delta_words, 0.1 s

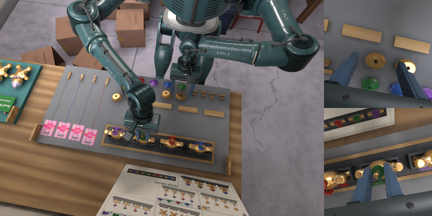R -66 635 126, -6 94 -34, -99 0 16, 21. L 86 664 325, -6 93 -37, -99 1 17, 66. Base. Camera 746, 0 94 35, 100 -1 0

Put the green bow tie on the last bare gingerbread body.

R right 0 close 21 L down 1 near 1 tipaway 0
